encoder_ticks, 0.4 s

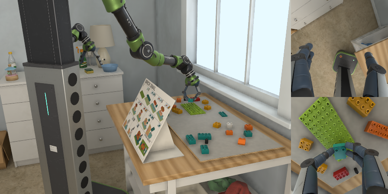R joints 23 25 52 -37 -63 -109, 551 -483 69, -7 4 -100, -14 99 5, 25, tips 0 -20 143, 12 22 146, -12 22 146. L joints 8 -2 122 37 -104 103, 475 221 281, 19 10 -98, 19 -98 -6, 126, tips 0 75 145, 12 -74 147, -12 -74 147. Torso joints 757. Base. Camera -1102 -1009 634, 85 44 -30, 45 -89 -4
2309,2329,2635,1622,1332,807,25,0,-20,143,12,22,146,-12,22,146,2141,2029,3439,2473,865,3219,126,0,75,145,12,-74,147,-12,-74,147,757,0,0,2048

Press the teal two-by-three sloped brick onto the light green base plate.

2296,2310,2627,1717,1535,507,10,0,8,129,12,-3,136,-12,-3,136,2141,2029,3439,2473,865,3219,126,0,75,145,12,-74,147,-12,-74,147,757,0,0,2048
